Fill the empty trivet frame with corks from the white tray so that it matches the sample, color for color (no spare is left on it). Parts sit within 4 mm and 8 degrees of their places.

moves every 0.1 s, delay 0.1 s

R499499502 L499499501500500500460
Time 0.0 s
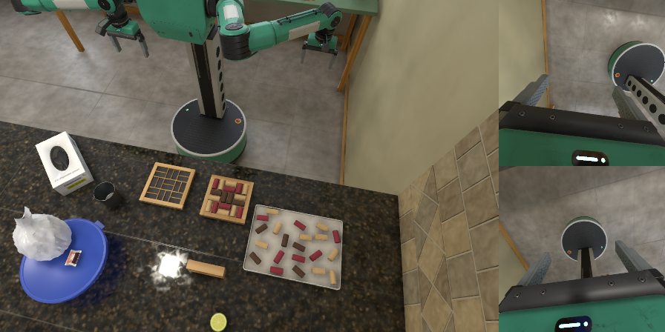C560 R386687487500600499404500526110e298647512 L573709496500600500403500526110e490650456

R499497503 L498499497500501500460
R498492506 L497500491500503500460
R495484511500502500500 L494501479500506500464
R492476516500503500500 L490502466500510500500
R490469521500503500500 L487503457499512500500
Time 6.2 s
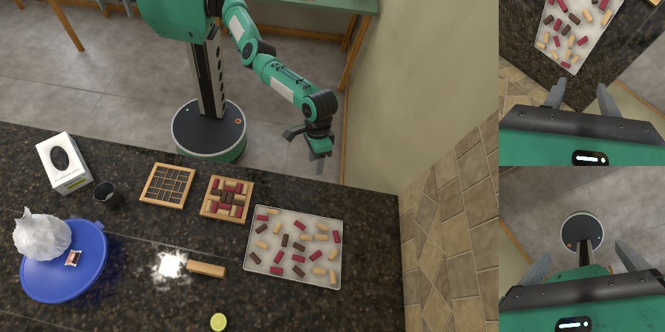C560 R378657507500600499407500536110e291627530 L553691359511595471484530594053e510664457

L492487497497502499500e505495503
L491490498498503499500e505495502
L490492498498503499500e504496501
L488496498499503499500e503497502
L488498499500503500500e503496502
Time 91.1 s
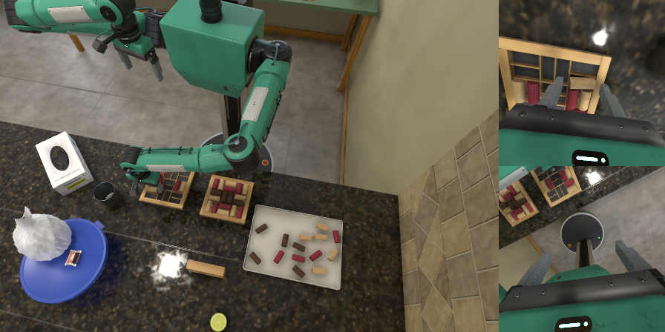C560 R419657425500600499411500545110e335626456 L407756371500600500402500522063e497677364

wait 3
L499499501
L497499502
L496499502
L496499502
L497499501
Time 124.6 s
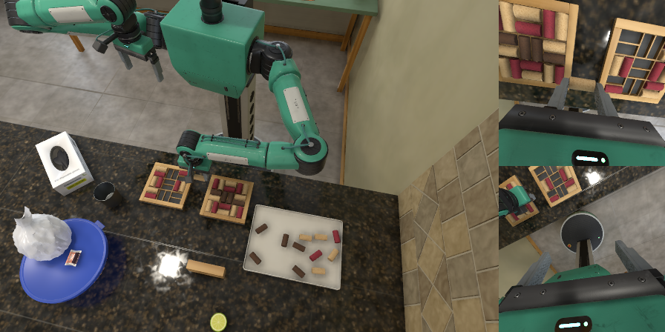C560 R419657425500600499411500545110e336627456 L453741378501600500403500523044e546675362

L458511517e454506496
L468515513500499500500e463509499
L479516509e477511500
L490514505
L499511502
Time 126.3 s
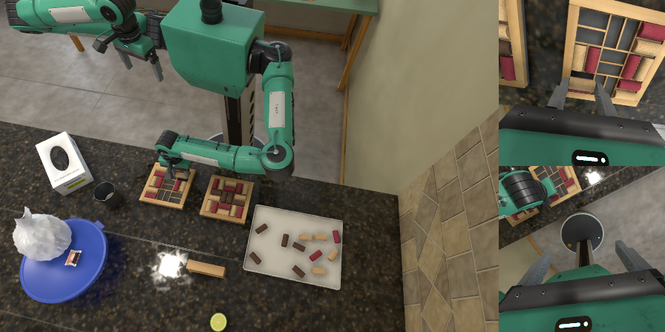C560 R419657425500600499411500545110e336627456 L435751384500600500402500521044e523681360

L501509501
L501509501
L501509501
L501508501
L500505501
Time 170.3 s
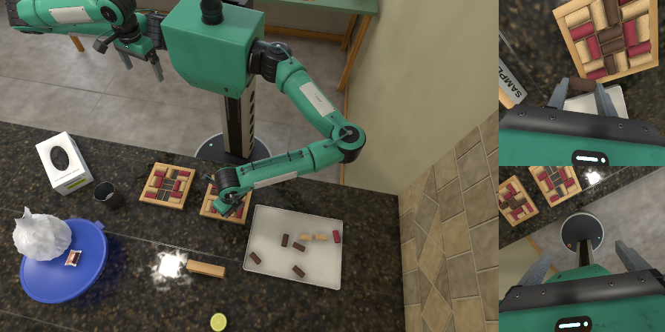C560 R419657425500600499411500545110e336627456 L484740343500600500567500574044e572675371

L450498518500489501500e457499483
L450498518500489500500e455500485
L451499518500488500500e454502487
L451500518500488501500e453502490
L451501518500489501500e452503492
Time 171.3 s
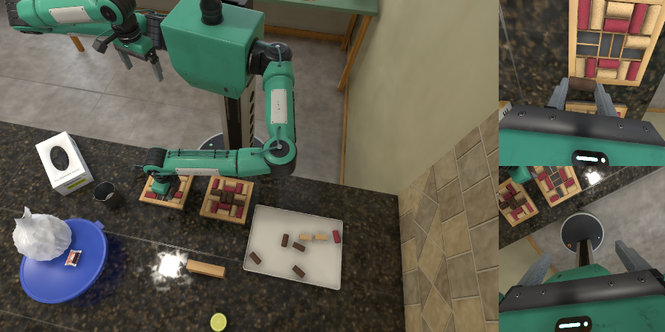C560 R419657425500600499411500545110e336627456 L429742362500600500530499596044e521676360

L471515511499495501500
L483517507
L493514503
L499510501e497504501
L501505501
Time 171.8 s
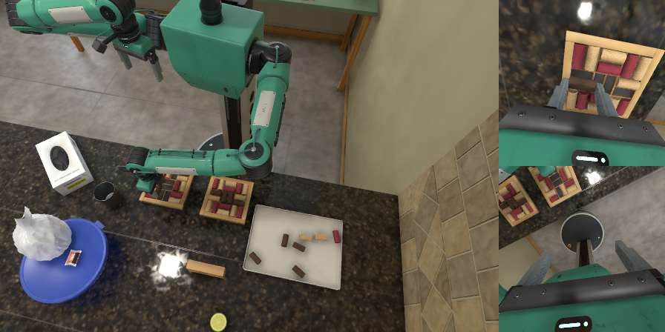C560 R419657425500600499411500545110e336627456 L415750366500600500522500598044e507682362

hold
L501499501
hold
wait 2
L502499500
L502498500
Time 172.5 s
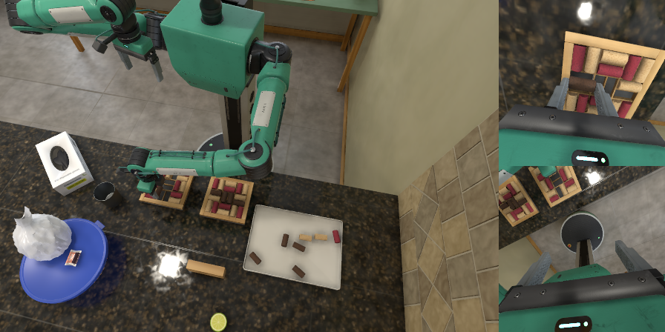C560 R419657425500600499411500545110e336627456 L415751366500600500522500598044e507682362

hold
hold
hold
L502504501
L503508501
L503510501
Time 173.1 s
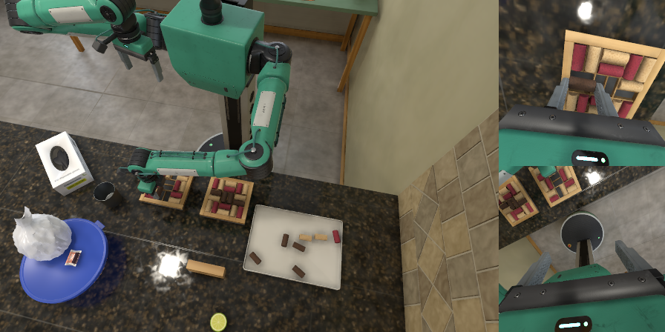C560 R419657425500600499411500545110e336627456 L415752366500600500522500598044e507682362

L502509501
L501509500500499500500
L501508500
L501505501
L501502501500500500510
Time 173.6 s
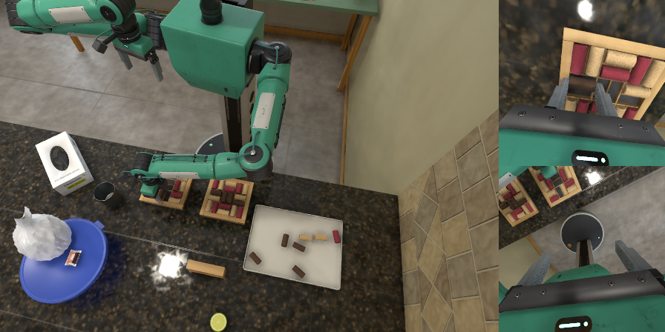C560 R419657425500600499411500545110e336627456 L416757366500600500521500598044e507685362

L501502501500500500509
hold
hold
hold
hold
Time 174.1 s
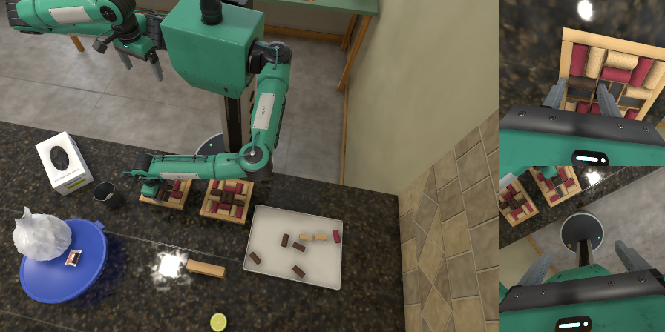C560 R419657425500600499411500545110e336627456 L416758366500600500521500598053e507686362

hold
L501492501
L502485500
L509478496500499500500
L518475490500497500500e518484496
L530477482500493500500
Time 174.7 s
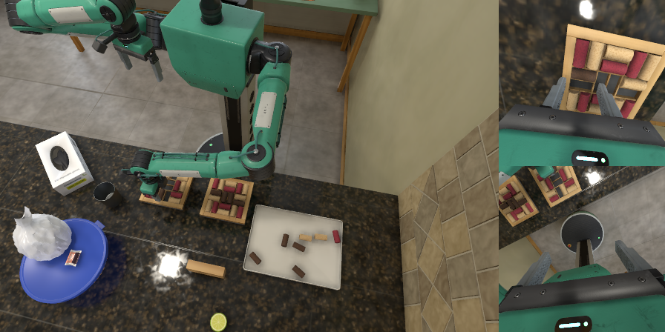C560 R419657425500600499411500545110e336627456 L418751365500600500520500598053e509683362

L539482476500489500500
L544487473500487500500
L545491472500487500500
L545494473501486500500e539494501
L545495472501486500500
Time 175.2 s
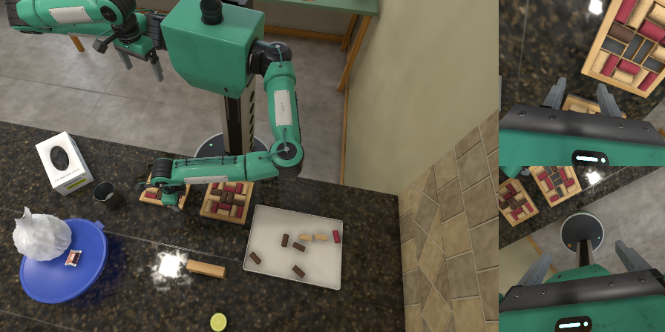C560 R419657425500600499411500545110e336627456 L437744352500600500501500600053e529678360

L544496472500486500500
L544497473500487500500
L545499473500487500500
L545499472500486500500e531499508
L544500472500486500500e528496508
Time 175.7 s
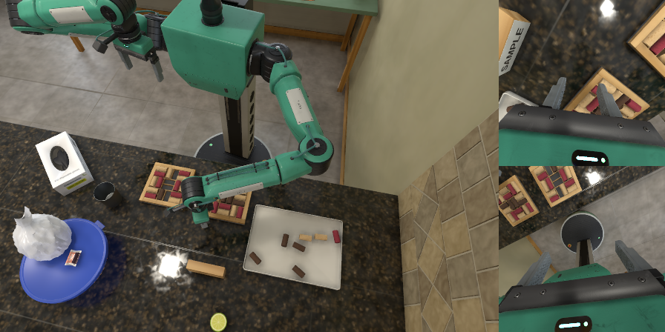C560 R419657425500600499411500545110e336628456 L464743335500600500472499596053e550677363

L544501472499486500500
L544502473499486499500
L544501472500486500500
L544503473500487500500
L544505473500487500500e514501506
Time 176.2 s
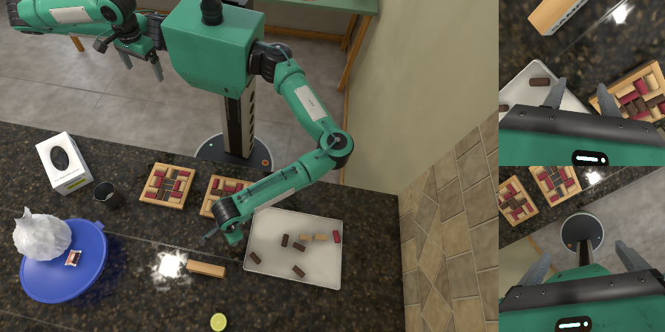C560 R419657425500600499411500545110e336628456 L488744319499600500447499585053e565677368

L540508475500488500500
L536511478499490500500
L527516484499494499500
L517517490
L507514496
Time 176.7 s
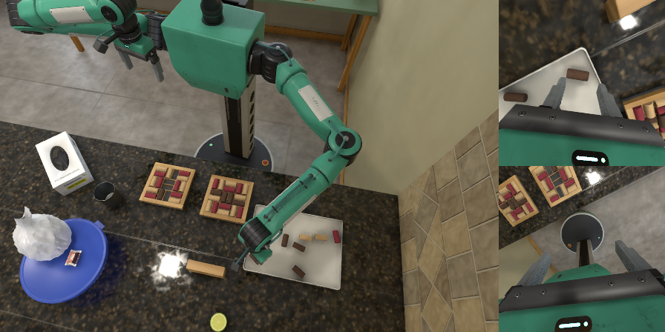C560 R419657425500600499411500545110e336628456 L507751307500600500434500575053e573679371

L502509500
L499503501
L499500502500499500500
hold
hold
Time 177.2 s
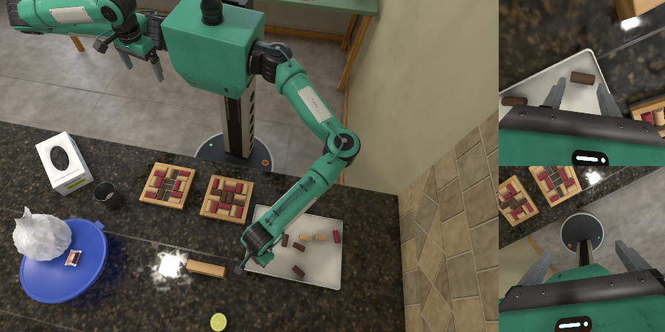C560 R419657425500600499411500545110e336628456 L508755306500600500433500574053e572681371

hold
hold
hold
L498498502
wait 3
L500503501
L500508500
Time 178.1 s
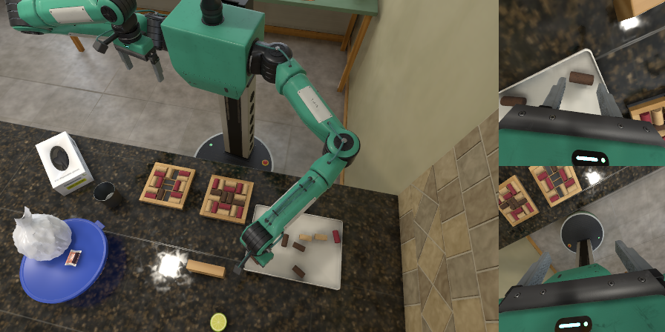C560 R419657425500600499411500545110e336628456 L508755306500600500433500574053e572681371

L500510500
L500509501
L499506501
L499503501
hold
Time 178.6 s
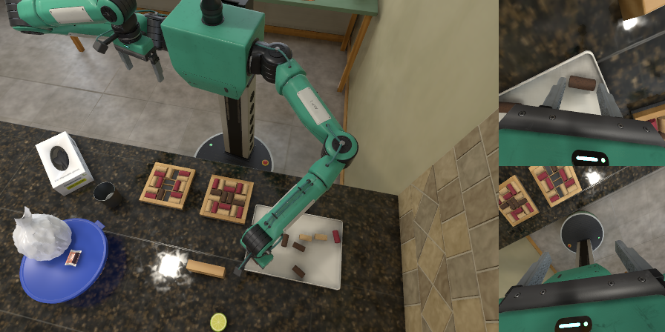C560 R419657425500600499411500545110e336628456 L508760306500600500433500574053e571684371

hold
L500499501500500500486
hold
hold
hold
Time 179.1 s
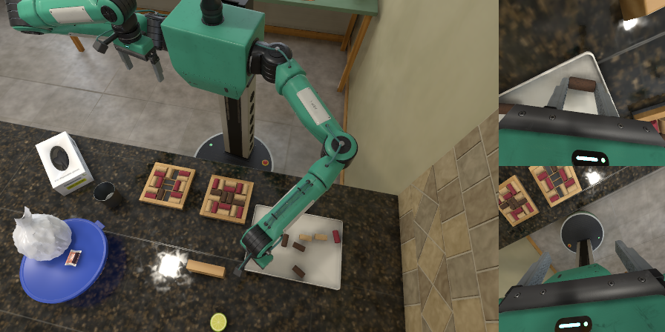C560 R419657425500600499411500545110e336628456 L508760306500600500433500574044e571684371

L500499502500500500494
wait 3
L499493501500500500506e498494499
L499485502
L497474504499501500500
L493467508500502500500
L483467518500505500500
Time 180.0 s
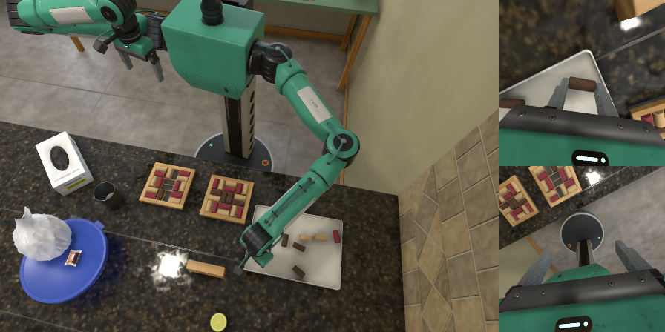C560 R419657425500600499411500545110e336628456 L508756306500600500433500574044e572681371

L473472528500508500500
L467479534500510500500e493491496
L465485537501512500500e491491495
L464490538500513500500
L463493538500513500500
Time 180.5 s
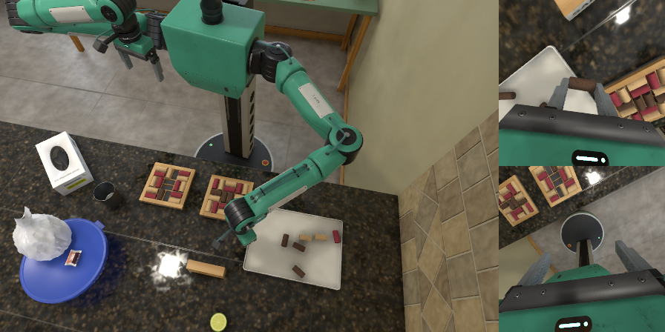C560 R419657425500600499411500545110e336627456 L493741321500600500446500584044e572675371

L463494539501513500500
L463496539501513500500
L462497539500513500500e477500490
L462498539500513500500e474499490
L463499538500513500500e471499490
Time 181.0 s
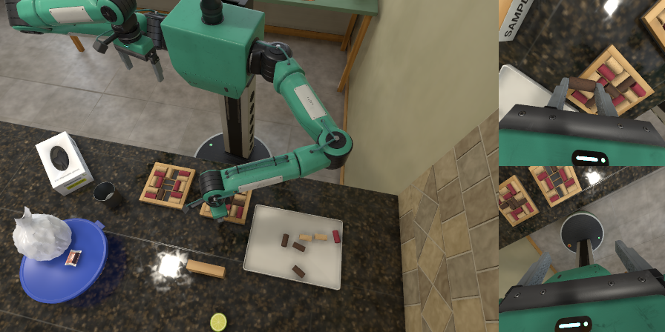C560 R419657425500600499411500545110e336627456 L473739341500600500469500595044e562675367

L464500538500512500500e469501490
L464500538500512500500e467501491
L463501539500513500500e464502492
L463502539500513500500e462502492
L464503538500513500500e460502494
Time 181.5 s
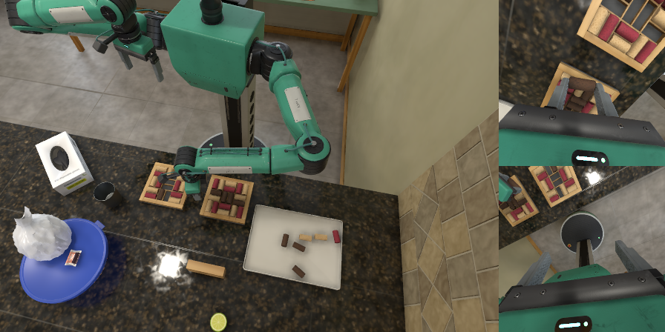C560 R419657425500600499411500545110e336627456 L453739362500600499493501600044e545674362

L464504538501513500500
L464506538501513500500
L467509536500511501500
L470511532500508501500
L478515523500505500500
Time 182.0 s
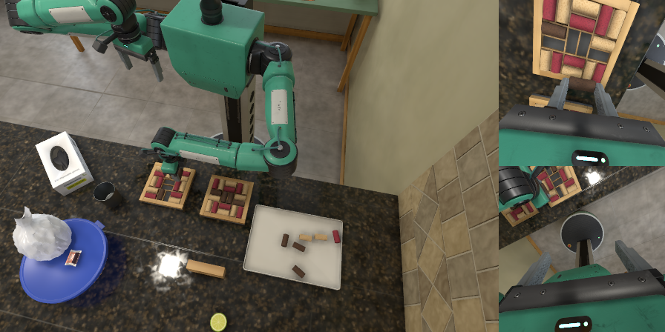C560 R419657425500600499411500545110e336627456 L433742382500600500517500599044e523677360

L487518515
L495514508500501501500
L500509502
L501504500
L501501501
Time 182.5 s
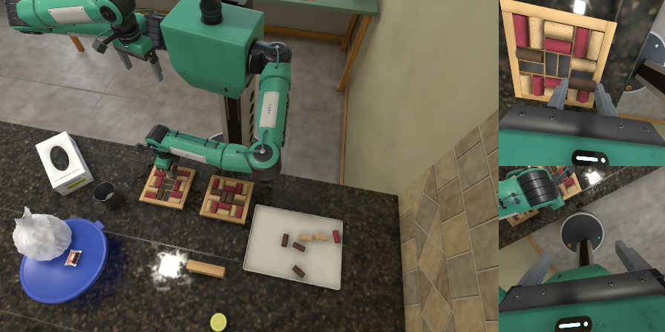C560 R419657425500600499411500545110e336627456 L426750389500600500521500598044e514682361

hold
hold
hold
hold
L502499500
Le500498500
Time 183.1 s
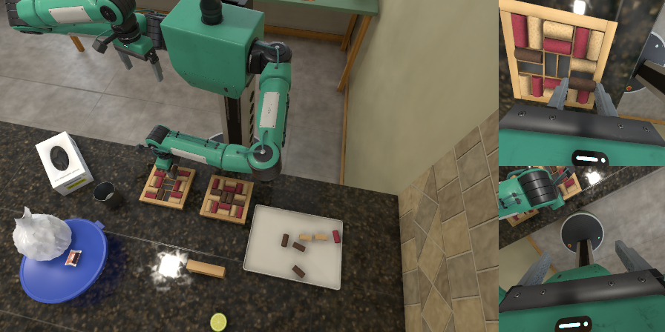C560 R419657425500600499411500545110e336627456 L426751389500600500521500598044e514683361

L502499500
hold
hold
hold
L500503500
L500508500
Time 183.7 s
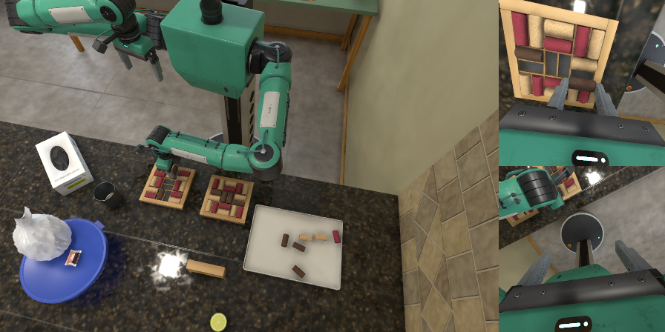C560 R419657425500600499411500545110e336627456 L427751389500600500521500598044e514682361

L501510501
L501510501
L500509501
L500508501
L501505500
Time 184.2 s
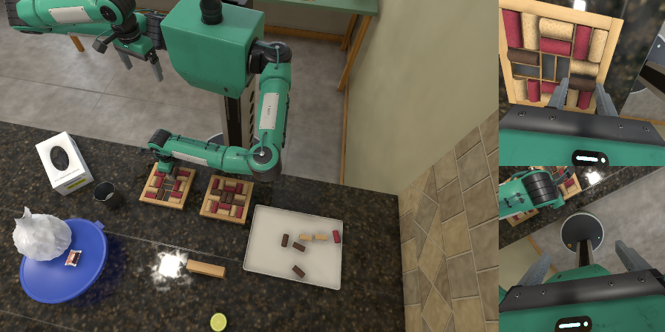C560 R419657425500600499411500545110e336627456 L427756389500600500521500598044e514685361

L501502500500500500510
L501501500500500500509
hold
hold
hold
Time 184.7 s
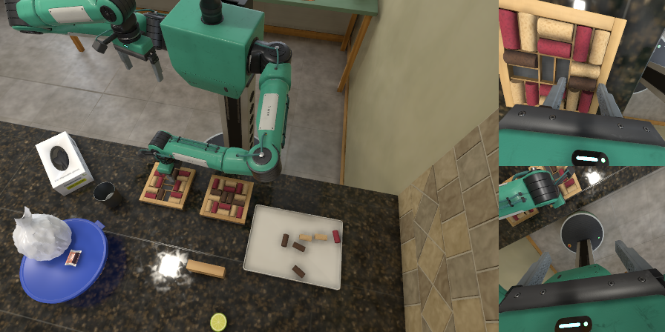C560 R419657425500600499411500545110e336627456 L427758389500600500521500598053e514686361

hold
L501492501
L503485500
L511479495
L521476489e522484497
L534478481e537482497
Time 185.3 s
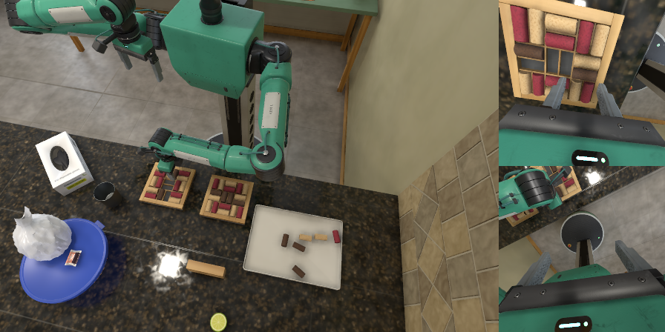C560 R419657425500600499411500545110e336627456 L430751387500600500521500598053e516683361

L543483475
L547489473500501500500
L547492473
L547494473500501499500
L546496472
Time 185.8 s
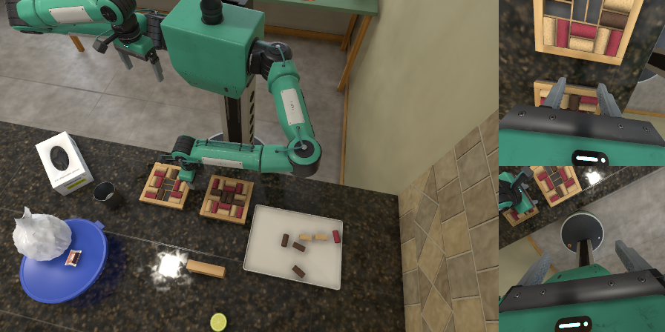C560 R419657425500600499411500545110e336627456 L450744374499600500522500597053e542677361

L546497472e545494512
L547497473499501500500
L547497473
L547499472
L547500472500501499500
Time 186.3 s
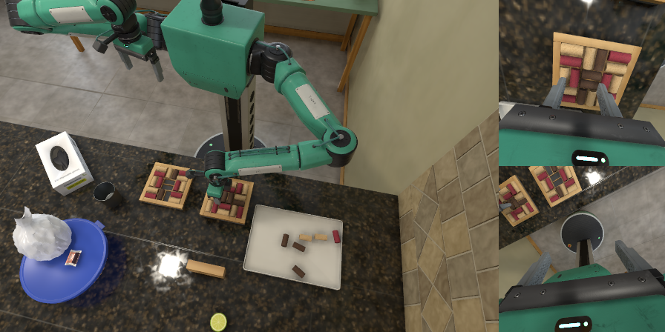C560 R419657425500600499411500545110e336628456 L478743357499600500524500597053e568675369

L546500473e532498518
L546500473e528497518
L546500473e526499518
L547501472499501499500e523501517
L547502472e520501516
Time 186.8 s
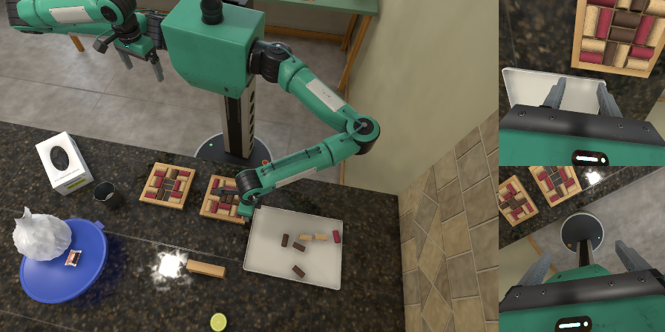C560 R419657425500600499411500545110e336627456 L504744341500600501525500597053e586675380

L546503473e517501514
L545505473e513502512
L543508474499501500500e510502509
L539511477
L530514483
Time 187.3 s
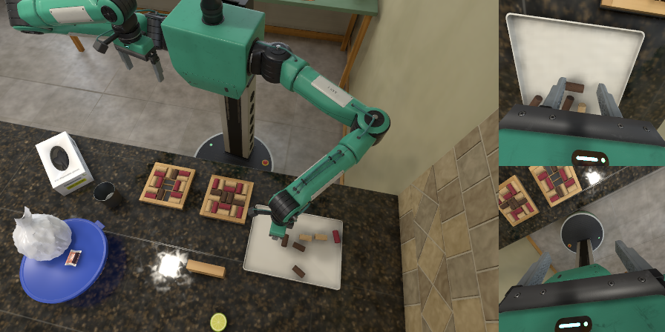C560 R419657425500600499411500545110e336627456 L529747326499600500527500596053e596675388

L519516489500500499500
L509513495
L502509499
L499504501
hold
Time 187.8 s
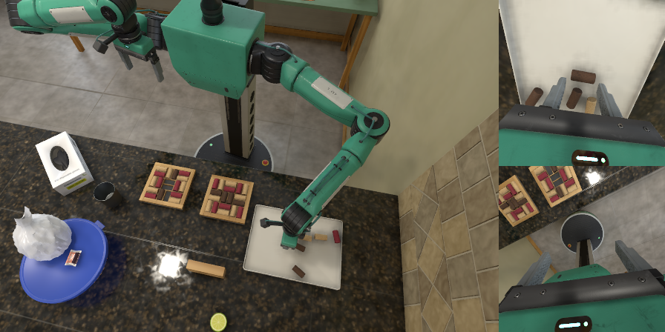C560 R419657425500600499411500545110e336628456 L536755321500600500527500596053e597678389

hold
hold
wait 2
L498498502
hold
L498498502
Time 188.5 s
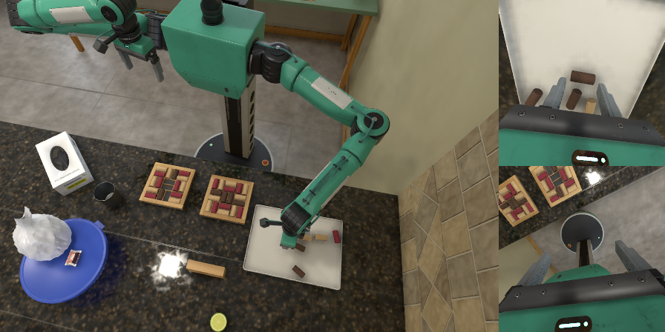C560 R419657425500600499411500545110e336627456 L536755321500600500527500596053e597678389

hold
hold
L499503502
L498507502
L499508502
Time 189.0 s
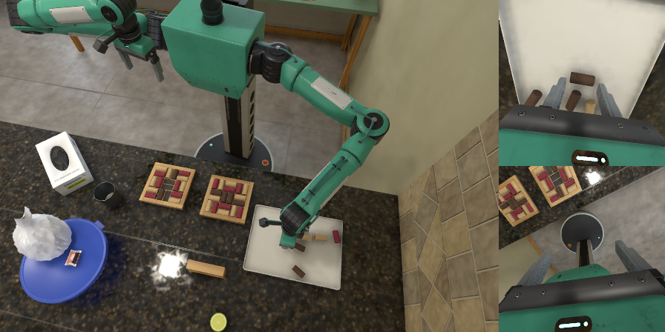C560 R419657425500600499411500545110e336627456 L536756322500600500527500596053e596678389

L499507502
L499505501
L499503501
hold
hold
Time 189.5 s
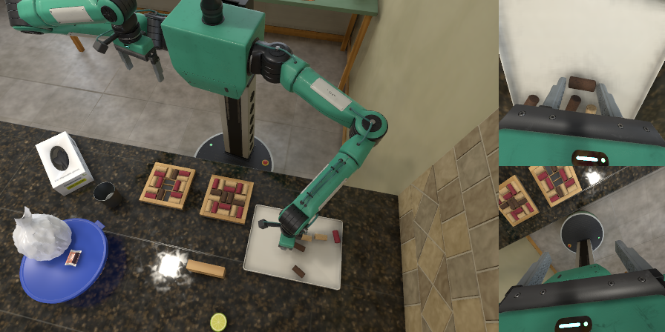C560 R419657425500600499411500545110e336627456 L535760322500600500527500596053e596679388

L500499502500500500486
hold
hold
hold
L500498501499500500494
hold
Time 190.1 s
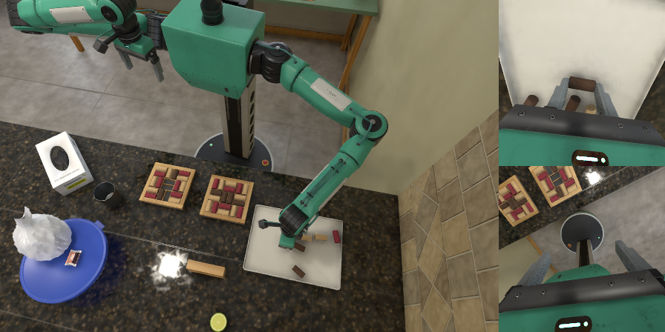C560 R419657425500600499411500545110e336627456 L535760322500600500527500596044e596679388

L499499501500500500500
hold
hold
L500492501500500500506
L499485502
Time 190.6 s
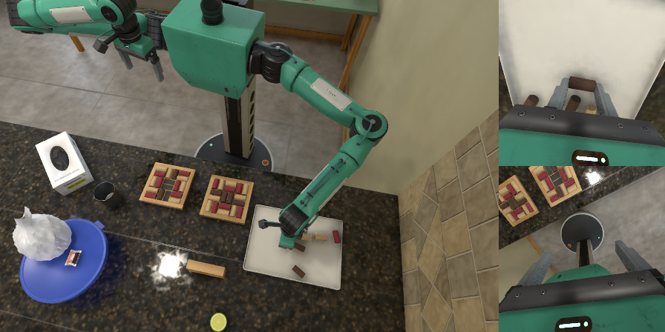C560 R419657425500600499411500545110e336627456 L535760322500600500527500596044e596679388

L496475504
L491468506500498500500
L478468512500493500500e496489495
L465473518500488500500
L457479522500484500500
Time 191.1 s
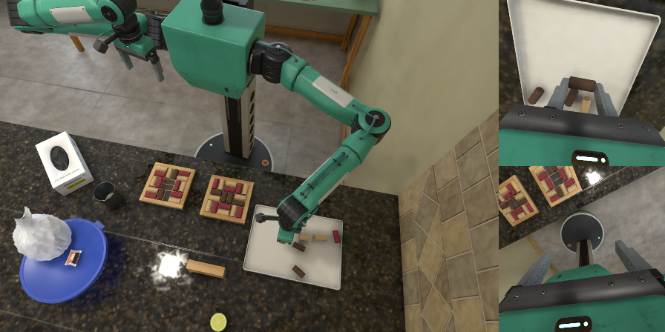C560 R419657425500600499411500545110e336627456 L531747324500600500522500598044e597676389

L455485524501481501500
L454489525501480501500
L453492525500480501500e476497481
L453494525500480501500e473495480
L453495525501479501500
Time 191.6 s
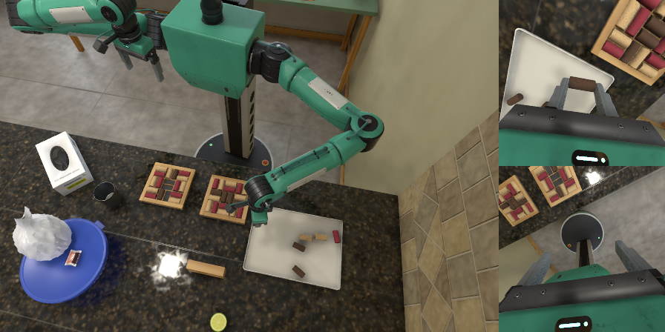C560 R419657425500600499411500545110e336627456 L507739337500600500487500599044e588674381

L453497525501479501500
L453497525500480501500
L453499525500480500500
L453499525501479501500e461498481
L453499525501479501500
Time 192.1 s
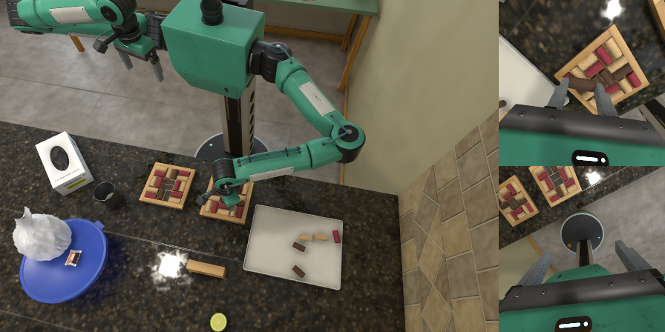C560 R419657425500600499411500545110e336627456 L481738350501600500450501587044e571673370

L453499525500480501500
L453501525500480501500
L454501525500480501500
L454502525501480501500e453502490
L454503525501479501500e451502492
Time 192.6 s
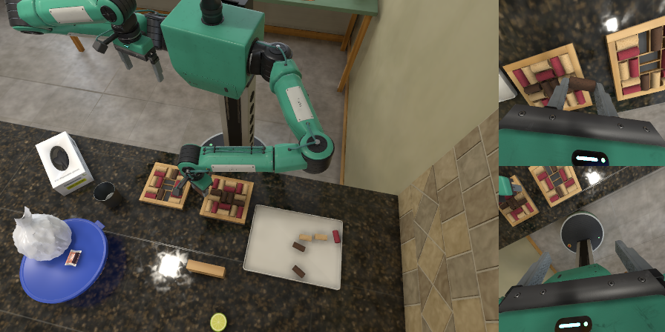C560 R419657425500600499411500545110e336627456 L455739363500600500421500561044e547674362

L454504525500479501500e451503495
L455506524500481501500e450506498
L458508522500484501500e454507500
L462511520500487501500
L472514516500492500500
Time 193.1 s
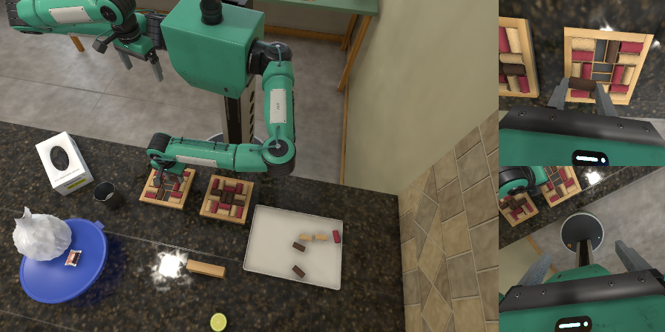C560 R419657425500600499411500545110e336628456 L430742375500600500404500529044e521676360

L482516510
L492514505500499501500
L499510502
hold
hold
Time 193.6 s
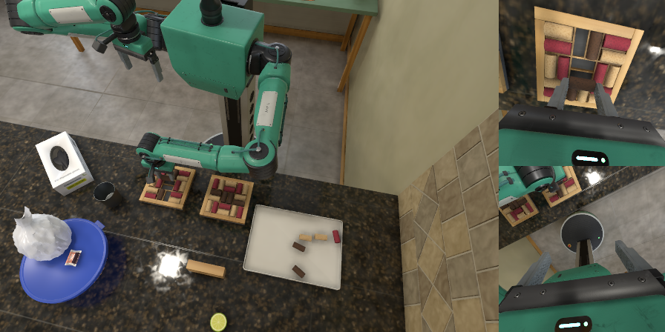C560 R419657425500600499411500545110e336628456 L421749380500600500402500521044e511681361

hold
hold
hold
L502500500
L503500500
hold
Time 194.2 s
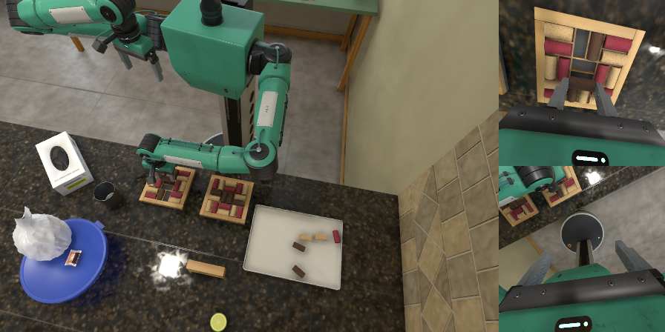C560 R419657425500600499411500545110e336628456 L421750380500600500402500521044e511681361

hold
hold
L501503502
L501506503
L500508503
L500509502
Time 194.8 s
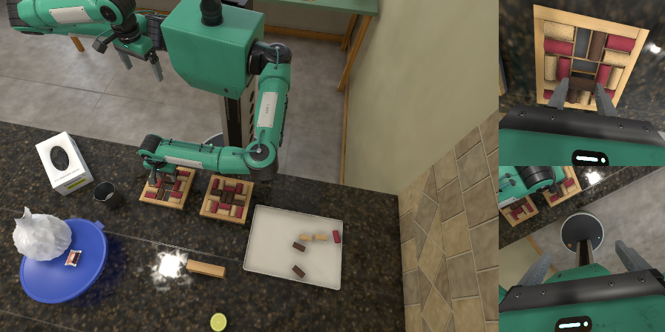C560 R419657425500600499411500545110e336628456 L421752381500600500402500521044e511682361

L501508501
L501506500
L501504500
L501502501500500500510
L501500501500500500505
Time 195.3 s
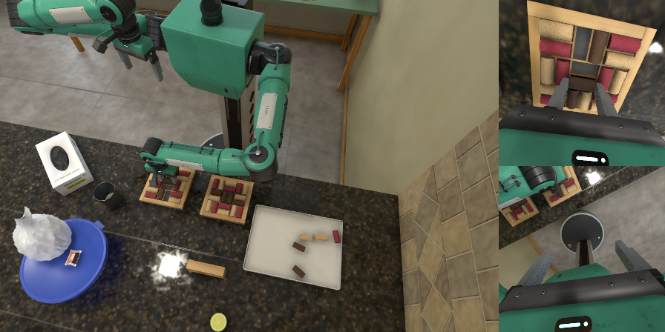C560 R419657425500600499411500545110e336628456 L421756381500600500402500521045e511684361

hold
hold
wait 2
L501493501
L502487501
L510481497
